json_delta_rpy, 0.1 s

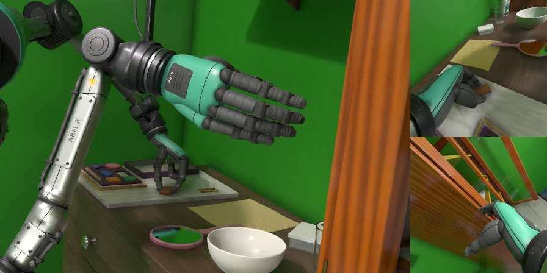R 486 -360 1190, 98 5 -18, 4 -100 -3, 96, tips 15 -12 123, 21 106 124, 4 106 125, -13 107 122, -28 104 102. L 476 469 809, -15 -38 -91, -93 37 0, 11, tips 16 -28 125, 15 -65 126, 6 -44 71, -10 -40 63, -21 -40 56. Base. Camera 260 -1123 1312, 18 96 -22, 98 -16 10

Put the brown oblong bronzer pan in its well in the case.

{"left": {"position": {"x": 0.2, "y": -0.1, "z": 0.5}, "grip": 0.00, "ring": {"ring_x": 0.0, "ring_y": 0.0, "ring_z": -1.5}, "little": {"little_x": -0.3, "little_y": 0.1, "little_z": -1.2}}}
